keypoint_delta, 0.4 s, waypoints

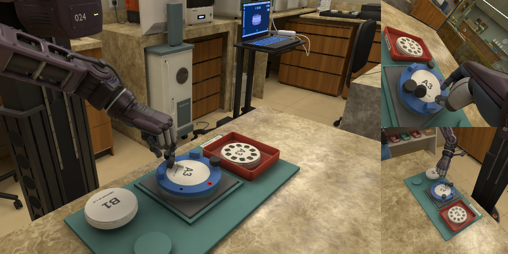R -53 324 528, 20 98 -4, 96 -21 -16, 4, tips 13 27 104, 13 52 104, 5 37 62, -8 34 55, -18 33 50. Base. Camera 427, 0 45 89, 100 0 0

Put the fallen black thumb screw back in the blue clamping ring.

R529497517464501496465505472t500497501i500502500m500500500r500500500l501500500 B500500500
